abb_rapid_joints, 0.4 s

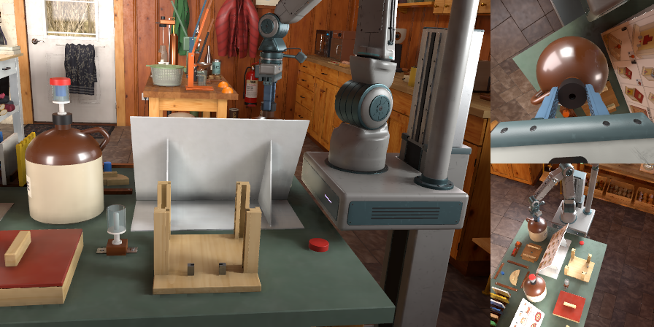R joints -20 -7 -66 135 -9 49 -18, 259 -230 251, -1 0 -100, 37 93 0, 43. Torso joints 509. Base. Camera 523 1143 487, -14 -95 -29, -99 13 5
MoveAbsJ [-20.4,-6.9,-65.9,134.7,-8.5,48.9,-17.7], vmax, fine, tool0;
g_MoveTo 43.4;
Set_torso [509.4];
Set_base [0.0,0.0,0.0];

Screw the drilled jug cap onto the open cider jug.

MoveAbsJ [-11.1,-5.6,-56.9,135.3,-7.6,47.7,25.9], vmax, fine, tool0;
g_MoveTo 32.9;
